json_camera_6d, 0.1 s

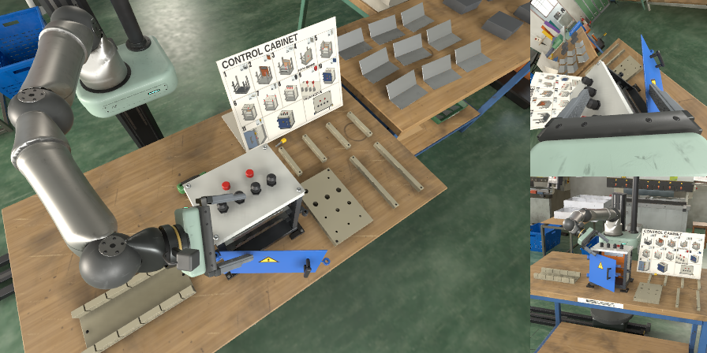R -45 100 513, 79 -9 61, 12 99 -1, 110. Base. Camera 750, 2 -47 -88
{"arm": {"position": [-0.045, 0.100, 0.513], "rotation": [0.607, -0.082, -0.791, 0.122, 0.992, -0.009], "gripper": 0.110}, "base": [0.000, 0.000, 0.000]}

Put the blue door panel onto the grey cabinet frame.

{"arm": {"position": [-0.040, 0.091, 0.529], "rotation": [0.639, -0.012, -0.769, 0.107, 0.991, 0.074], "gripper": 0.110}, "base": [0.000, 0.000, 0.000]}
